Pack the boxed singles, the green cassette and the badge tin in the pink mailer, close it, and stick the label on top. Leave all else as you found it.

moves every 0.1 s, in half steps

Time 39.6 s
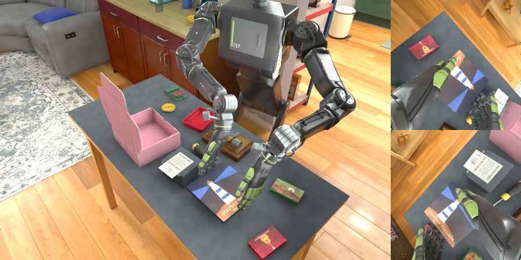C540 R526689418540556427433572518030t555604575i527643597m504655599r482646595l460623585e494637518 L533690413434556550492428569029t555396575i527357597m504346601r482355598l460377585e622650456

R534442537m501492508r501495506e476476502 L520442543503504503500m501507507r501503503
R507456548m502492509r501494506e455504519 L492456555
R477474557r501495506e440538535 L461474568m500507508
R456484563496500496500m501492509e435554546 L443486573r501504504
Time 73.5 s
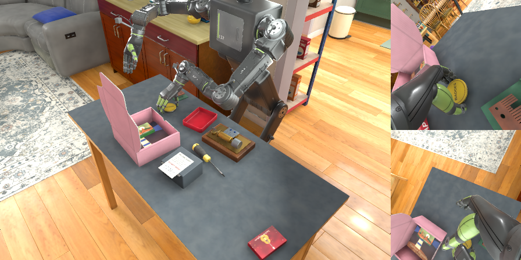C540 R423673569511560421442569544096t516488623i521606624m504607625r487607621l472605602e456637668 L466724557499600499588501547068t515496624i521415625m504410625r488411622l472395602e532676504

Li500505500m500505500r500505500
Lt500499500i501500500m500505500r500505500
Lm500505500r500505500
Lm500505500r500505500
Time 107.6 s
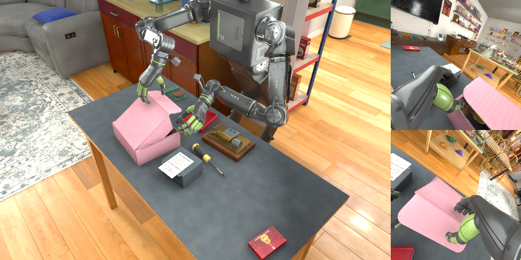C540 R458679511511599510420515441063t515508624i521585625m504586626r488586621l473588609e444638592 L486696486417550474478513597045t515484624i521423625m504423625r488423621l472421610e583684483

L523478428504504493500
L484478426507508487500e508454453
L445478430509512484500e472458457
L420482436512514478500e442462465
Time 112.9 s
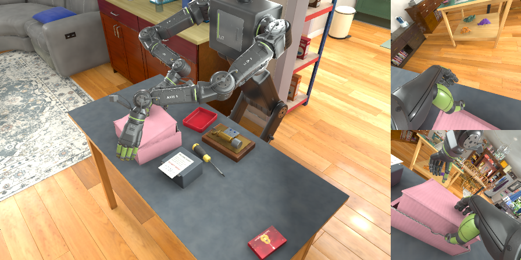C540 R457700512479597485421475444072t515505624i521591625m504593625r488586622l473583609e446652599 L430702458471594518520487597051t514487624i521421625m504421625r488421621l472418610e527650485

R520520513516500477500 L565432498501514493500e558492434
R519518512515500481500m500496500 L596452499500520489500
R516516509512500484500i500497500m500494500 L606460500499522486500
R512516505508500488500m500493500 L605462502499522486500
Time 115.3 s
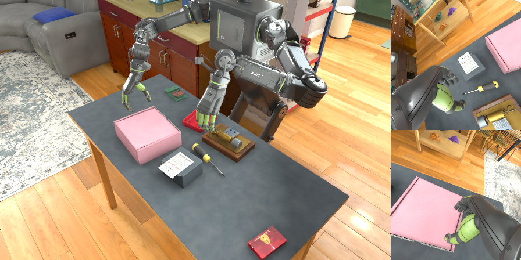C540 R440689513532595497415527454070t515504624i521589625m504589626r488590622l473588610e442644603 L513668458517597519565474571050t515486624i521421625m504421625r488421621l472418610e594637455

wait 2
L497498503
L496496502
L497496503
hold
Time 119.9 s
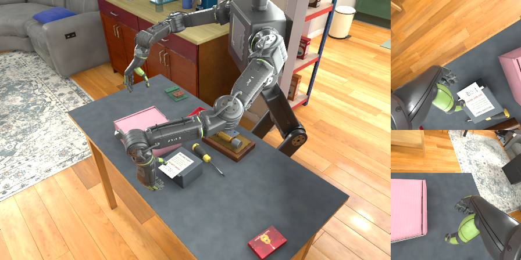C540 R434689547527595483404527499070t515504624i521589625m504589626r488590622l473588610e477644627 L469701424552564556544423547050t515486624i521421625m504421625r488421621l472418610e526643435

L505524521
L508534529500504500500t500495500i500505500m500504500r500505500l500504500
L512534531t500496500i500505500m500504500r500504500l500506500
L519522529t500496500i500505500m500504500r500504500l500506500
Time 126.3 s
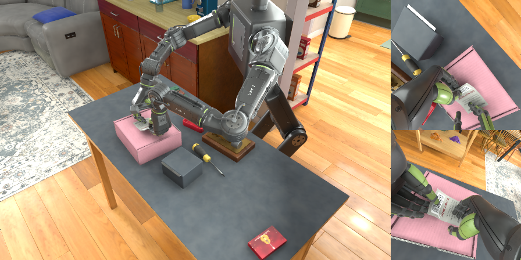C540 R449703506530595496414525455030t515524625i521570625m504568625r488569622l473572609e477650594 L455703488457565563463424553000t515461624i522450625m504449624r488453622l473451609e533660438

R503504503500500500500 Lt500498499i500502499m500501500
L503496500t500501500i500499500m500498501r500499500l500499500
R504504504 L504492498t500503500i500495500m500496501r500496500l500496500
Rm500503501r500502500 L505486494500498500500t500505500i500493501m500495500r500494500l500495500
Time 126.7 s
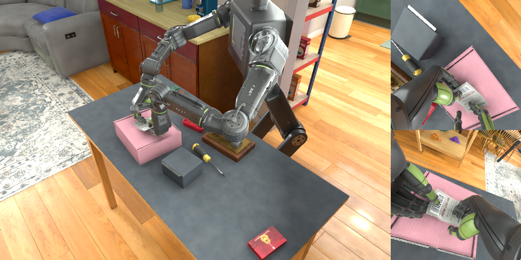C540 R449703506529595496414524455029t515524625i521570625m505567625r488569621l473572609e477650594 L455702488457565563463424553002t515463624i522448625m504445625r488451621l473448609e534659438

L514480483t500515500i500483500m500484500r500481501l499482501
Rm499504502 L520478472t500511500i500482499m500487500r500485500l500482500
R502504504m499505502 L521478462i499482498m500491500r500491499
L511480459i498487498r500493500l501494499
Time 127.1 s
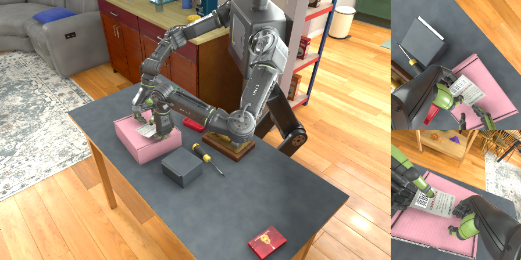C540 R449703506529595496414524455030t515524625i521569625m504568625r488570621l473572609e477650594 L458698480456565562463424553031t515475624i521427624m504431625r488435621l473430609e538657434

Rr499502501 L484484458497500497500t500501500i498492499l500497500
L456488459493500496500i499497500
Rm500505502 L442492463493500496500i500501501e453484519
L444498467496500496500i500503501e451484520
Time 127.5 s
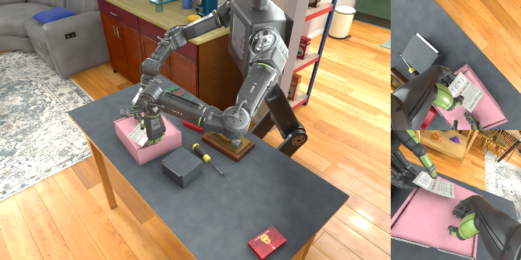C540 R449703506530595496414524455030t515524625i521569625m504568625r487569621l473572609e477650594 L449696471458568560461427556034t515476624i520423624m504431625r488430622l473428609e533654436

Rr500502501 L461514477497500497500i500505501
Rm500506502 L483530489i501505501
L497530497497498500500i501505501
Rm500507502r500503501 L501522501i501504501
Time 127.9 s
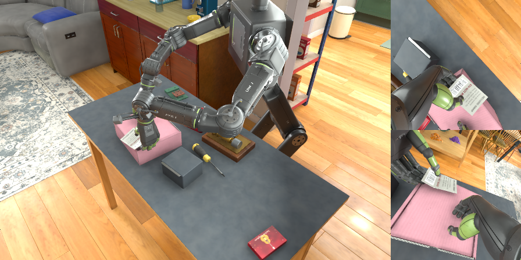C540 R449703506529595496414524455030t515524625i521569625m504568625r487570622l473572609e477650594 L445702468458570559460428557029t515476624i521429625m504434624r488430622l473428609e529654438

L502514504i500503500m500497501
Li500502500m500494502
Lm500492503
Lm499490504
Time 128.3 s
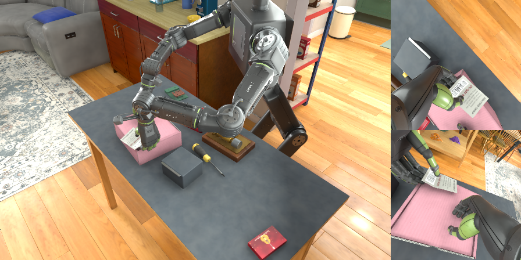C540 R449703506529596496414524455030t515524625i521569625m504569625r488570622l473572609e477650594 L445702468459570558459429557026t515476624i521432625m504437623r488430622l473428609e529654438

Rm499506502 Lm499489504
Lm499488504
Li500499500m500487503
Rr500501501 Lm500487503
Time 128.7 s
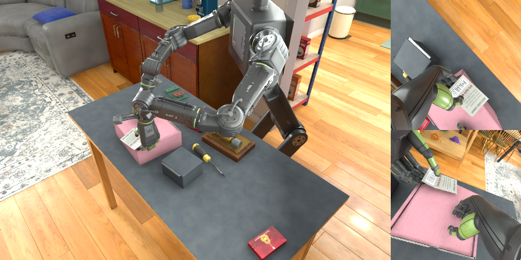C540 R449703506529595496414524455030t515524625i521569625m504569625r488570622l473572609e477650594 L445702468459570558459429557027t515476624i521431625m504436624r488430622l473428609e529654439

R502498504 L500500506m500486503
R500484503 L500488506m500485504
R497470506 L505482515501502501500m500486503
R496458507m501500500r500499499 L514480529497506500500
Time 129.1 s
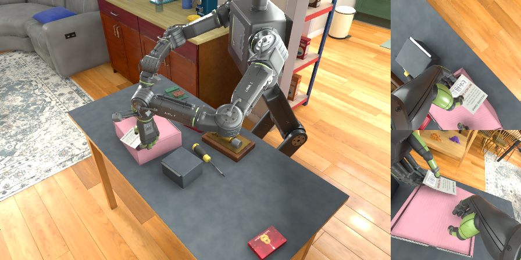C540 R448699506530595496414525455033t515524625i521569625m503575627r487571623l473572609e477649594 L445700470460570559460429558034t515476624i521431625m504422628r488430622l473428609e528654438

R493460510500502500500m501496499 L520484543496510499500m500497500
R491470513m500495499 L520490549496510499500m500507498
R491482513m500496499 L520496549497510497500m500510498
Rm500498499 L517498546497510497500
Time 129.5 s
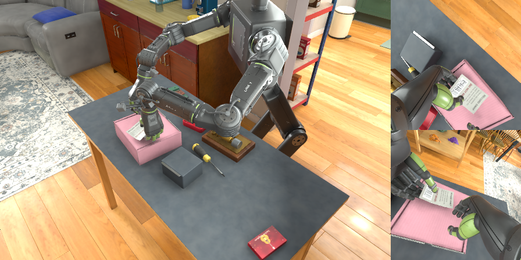C540 R447694508530595496414525456030t515524625i521569625m504570626r488570622l473572609e475646596 L449698480465573559463431563031t515476624i521431625m504428626r488430622l473428609e527654440

L517498546497510497500m500504499
L519498547496508499500i501499500
L516502539496506499500
L511510524497506497500
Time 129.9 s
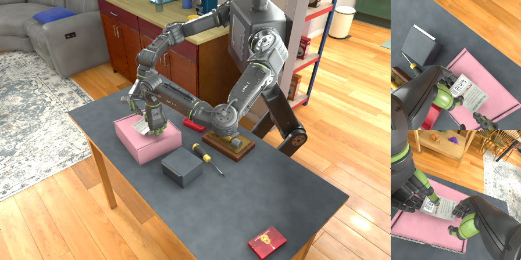C540 R447694508530595496414525456030t515524625i521569625m504569625r488570622l473572609e475646596 L453699488469575559466434567031t515476624i522430625m504430625r488430622l473428609e525656442

L506512514
Li499500500
hold
Li499501500
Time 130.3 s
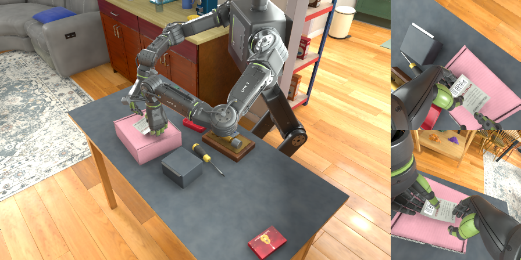C540 R447694508530595496414525456030t515524625i521569625m504569625r488570622l473572609e475646596 L453701489471575559466434567031t515476624i521430625m504430625r488430622l473428609e525657443

hold
hold
R501500501
R505510494 L501502501
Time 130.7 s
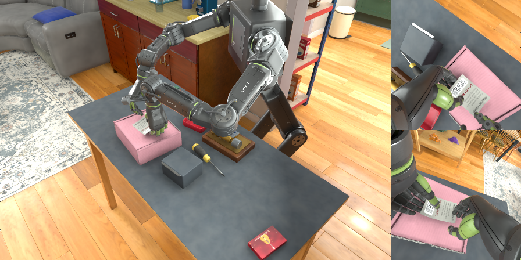C540 R447695508530595496414525456030t515524625i521569625m504569625r488570622l473572609e475646596 L453701489471575559466434567030t515476624i521431625m504430625r488430622l473428609e525657443

R511520488e504504484 L501506501
R514528485 L503508503
R511528485 L503506503
R510526493 Li501500500
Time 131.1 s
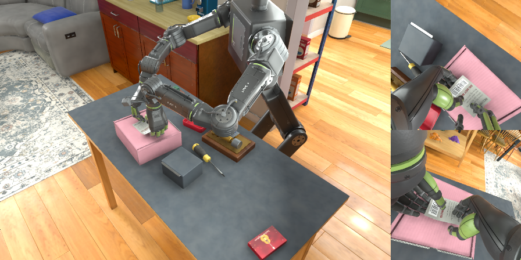C540 R449701504530595496414525456030t515524625i521569625m504569625r488570622l473572609e477648593 L453702489470575559466434567029t515476624i521431625m504432625r488430622l473428609e525657443

R506520497
R501514501 Lm500498501
R500510503
R502508504 Lm500498501
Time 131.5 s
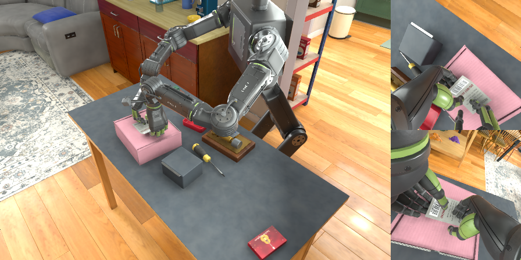C540 R449703504529595495414524456029t515524625i521569625m504567624r488568621l473572609e477650592 L453702489471575559466434567029t515476624i522431625m504432625r488430622l473428609e525657443

R503508503m500503501
R506508500500500497500 Li499499500
R510506495m500504502r500503501 Lm500497501
R512506492m500505502r500503502
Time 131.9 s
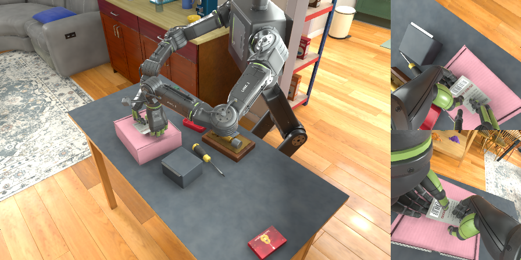C540 R449703503530595496414525456029t515524625i521569625m504567624r488568621l473572609e478650591 L453702489471575559466434567030t515476624i521431625m504431625r488430622l473428609e525657443

R514506491r500504502
R514506491m500506503
R514508491r500505502
hold
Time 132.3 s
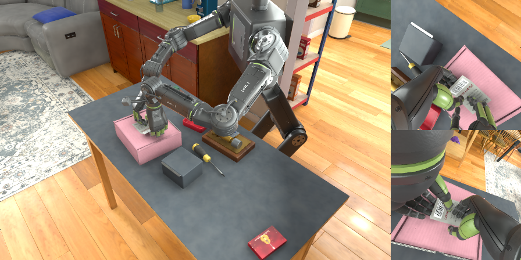C540 R451703501529596496414524456029t515524625i521569625m504568625r488568621l473572609e478650589 L453702489471575559466434567030t515476624i521430625m504431625r488430622l473428609e525657443

Rm500506503
Rr500505501 Lm500497500
hold
Rm500507503r500506501 Lm499496501
L506500497
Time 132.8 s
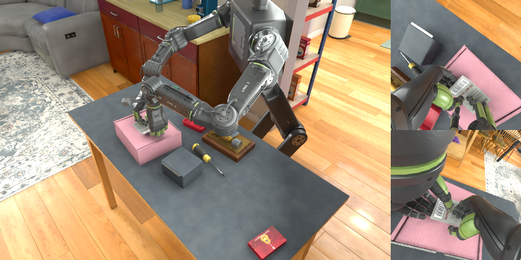C540 R451703501529596496414524456030t515524625i521569625m504568625r488569621l473572609e478650589 L453702489471575559466434567030t515476624i521430625m504431625r488430622l473428609e525657443

L508498491
Rm500508503 L512496487
L514496485m500497501
Rr499506501 L516492480
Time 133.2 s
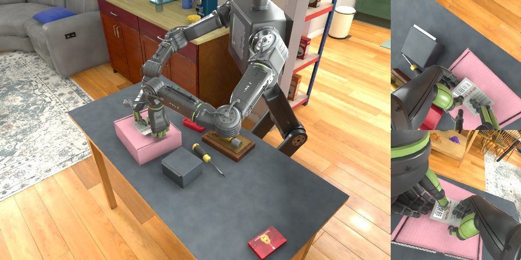C540 R451703501529596496414524456030t515524625i521569625m504568625r488570621l473572609e478650589 L456702486471575559466434567031t515476624i521430625m503428626r488430622l473428609e528657441

Rm500509503 L519488477m501499500
L519488477m501502499
L515490481
Rr500505502 L508492488m500502499
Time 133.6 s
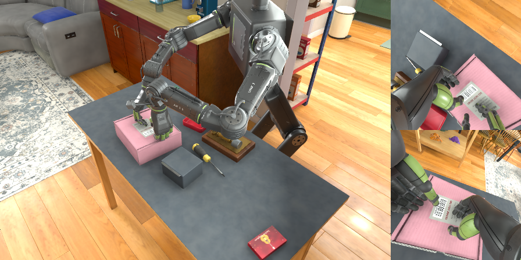C540 R451703501529596496414524456030t515524625i521569625m504569625r487570621l473572609e478650589 L459700481470575559466434567031t515476624i521430625m504429625r488430622l473428609e532655437

Rm501509503
Lm500501500
Rm501510503
R501498501500500500500
hold
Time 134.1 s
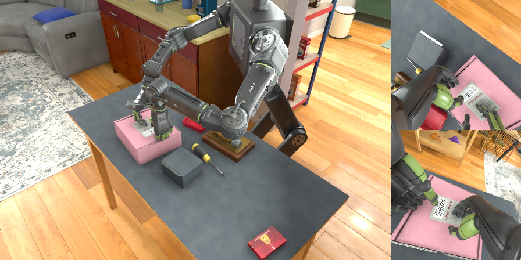C540 R451702501529596496413524456031t515524625i521569625m505572626r487573623l473572609e478650589 L459699481471575559466434567030t515476624i521430625m504430625r488430622l473428609e532655437

Rm500508502
Rm499506501r500501500
hold
R500498503500500500500m499505501r500499500
Rr500499499
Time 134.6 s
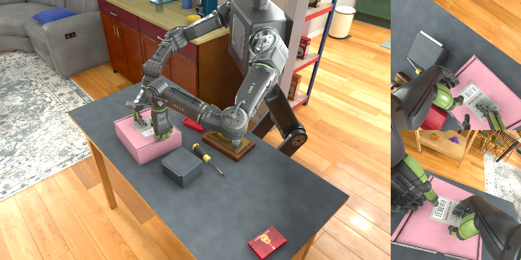C540 R451702501529596496413524456032t515524625i521569625m504573626r487573623l473572609e478649589 L459699481471575559466434567030t515476624i521430625m504430625r488430622l473428609e532655437

Rm500503501r500497499
Rm500502501
R503498503m500501501
Rm499500500r500499500
Rm500499500
hold
Rt500498500i500502501m500500499r500502500l500502500 Lt500502500i500498500m500498500r500498500l500498500
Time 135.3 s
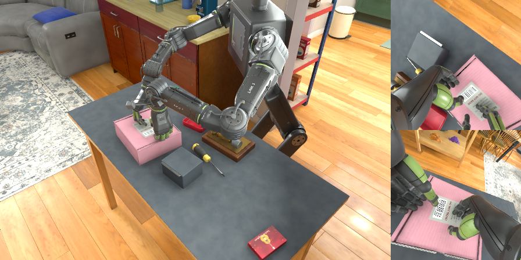C540 R451702501529596496413524456032t515524625i521570625m504572626r487570622l473572609e478649589 L459699481471575559466434567030t515476624i521430625m504430625r488430622l473428609e532655437

L491496495501498501500
Ri500501500 L480496484503494503500
Rm500499500 L469494474504490504500
L462492470506488505500
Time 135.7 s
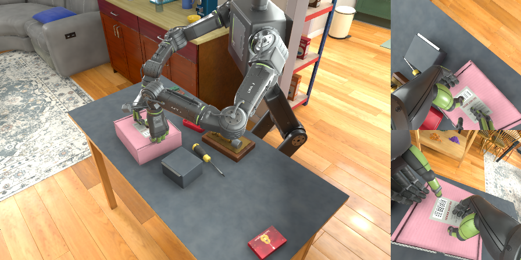C540 R451702501529596496413524456035t515522625i521571625m504573625r487572622l473574609e478649589 L455699477467573559464432564034t515478624i521429625m504429625r488428622l472426609e531655437

L458492466506486505500
L461494466506488503500
L469504474504490504500
L481516485503492503500
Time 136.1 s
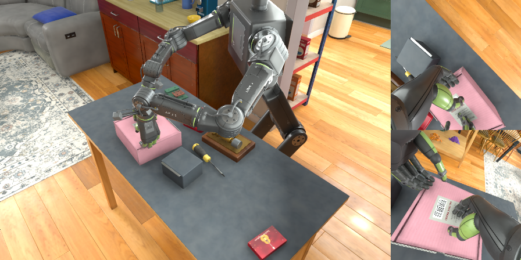C540 R451702501529596496413524456034t515522625i521571625m504572625r487572622l473574609e478649589 L445700470459569559461428557034t515478624i521429625m504429625r488428622l472426609e529654439

L493522493
L499520499
R508504494500498497500 L501516501
R519512482498498496500 Lm500494502
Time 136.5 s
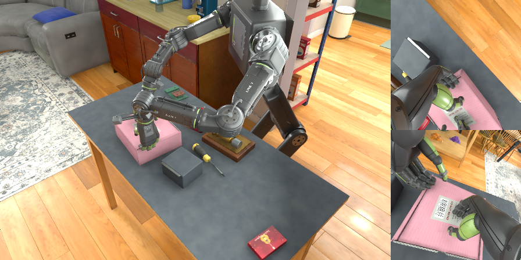C540 R452702500529596496414525456034t515522625i521571625m504572625r487572622l473574609e478650588 L445702468459569559460428557031t515478624i521429625m504435623r488428622l472426609e528655439

R524510471e506498473 Lm500491502
R528508466e503486467 Lm500490503
R530508465e506488467 Li501499500m500488503
R530506462m501503501r500503501 Lm500487503
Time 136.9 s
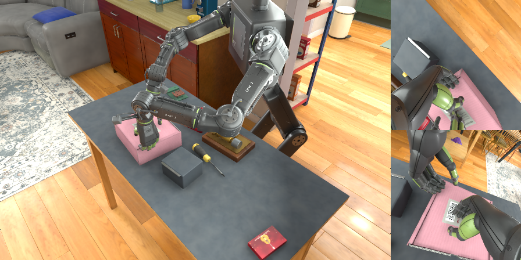C540 R456703493529595496414525455033t515522625i521571625m504569624r487570621l473574609e479647582 L445702468459570559460428557031t515478624i521429625m504435623r488428622l472426609e528655440

R525506461m501504502 Lm501486503
R517506464r500504501 Lm501486503
R500506473m500505502 Lm501485504
R482508484i500501500m500506502r500504501 Lm501484504
